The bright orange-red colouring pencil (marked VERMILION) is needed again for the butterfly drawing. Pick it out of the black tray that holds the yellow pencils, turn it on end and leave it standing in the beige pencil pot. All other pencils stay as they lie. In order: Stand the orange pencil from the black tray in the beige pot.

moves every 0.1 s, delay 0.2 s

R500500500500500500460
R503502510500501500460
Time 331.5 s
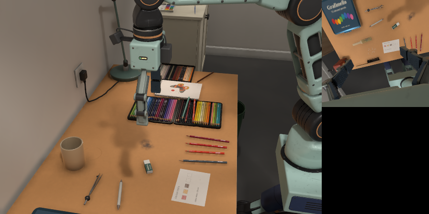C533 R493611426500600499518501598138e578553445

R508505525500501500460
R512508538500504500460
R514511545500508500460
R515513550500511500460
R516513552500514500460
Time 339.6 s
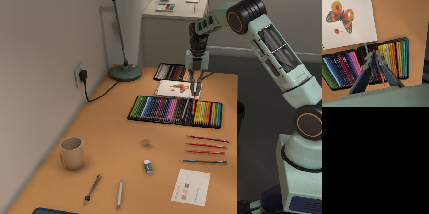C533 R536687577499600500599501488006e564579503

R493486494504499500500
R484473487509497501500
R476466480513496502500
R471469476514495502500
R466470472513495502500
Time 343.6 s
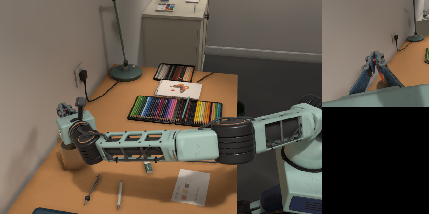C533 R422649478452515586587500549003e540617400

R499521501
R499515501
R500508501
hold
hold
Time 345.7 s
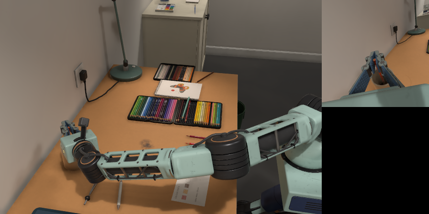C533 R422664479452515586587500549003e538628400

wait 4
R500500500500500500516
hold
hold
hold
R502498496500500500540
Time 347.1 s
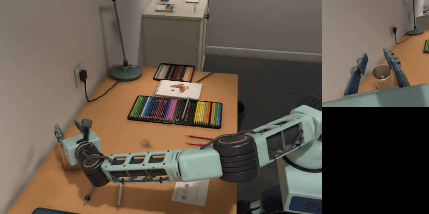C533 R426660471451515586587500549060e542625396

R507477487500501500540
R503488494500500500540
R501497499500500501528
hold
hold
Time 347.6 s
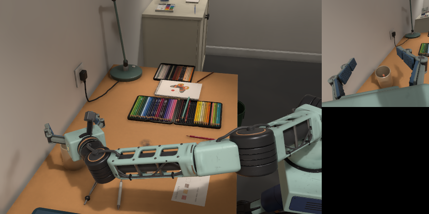C533 R431649463451516586587500549131e549616390

hold
R500500500
hold
hold
hold
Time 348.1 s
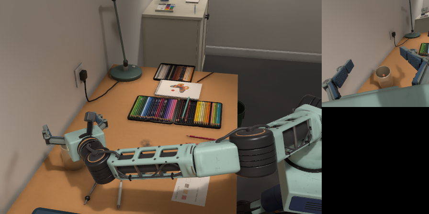C533 R431649463451515586587501549138e549617390

hold
hold
hold
hold
hold
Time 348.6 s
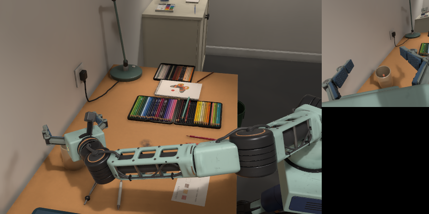C533 R431649463451515586587501549138e549617390

done
